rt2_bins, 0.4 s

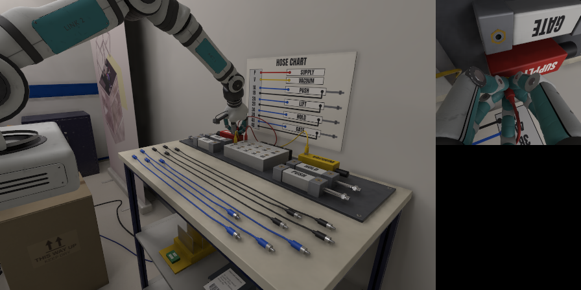R 807 170 77, 40 30 -86, 73 45 50, 8, tips 0 -12 142, 10 -3 145, 8 8 143, -8 10 144, -12 -2 146. Base. Camera 130 -552 324, 59 75 -30, 79 -62 -1

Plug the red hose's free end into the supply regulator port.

0 127 128 122 128 126 128 246 128 128 128 128 128 128 128 128 128 128 128 128 128 128 128 128 128 128
